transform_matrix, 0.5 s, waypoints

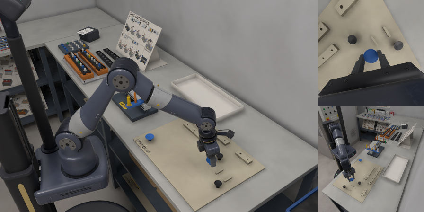R 579 -205 70, 16 -1 -99, -10 -100 0, 39. Camera 144 -961 972, 23 77 -59, 95 -30 -3
matrix: 0.982 -0.096 0.162 0.579 -0.095 -0.995 -0.013 -0.205 0.163 -0.003 -0.987 0.070; gripper: 0.039

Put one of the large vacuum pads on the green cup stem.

matrix: 0.982 -0.097 0.161 0.547 -0.097 -0.995 -0.012 -0.034 0.161 -0.004 -0.987 0.144; gripper: 0.030
